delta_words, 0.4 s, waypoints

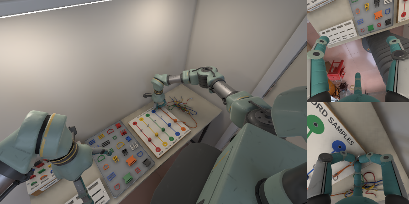R 30 763 667, 0 100 0, 49 0 87, 9, tips 0 -16 132, 9 6 132, -9 5 132. L -207 467 136, 0 100 0, 62 0 78, 142, tips 0 82 147, 71 -41 147, -71 -41 147. Base. Camera 1537, 0 73 69, 100 1 0

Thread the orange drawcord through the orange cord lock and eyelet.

R right 2 up 11 near 1 cw 1 open 6t500497501i502501500m498501500 L right 0 tipaway 0 B500500500
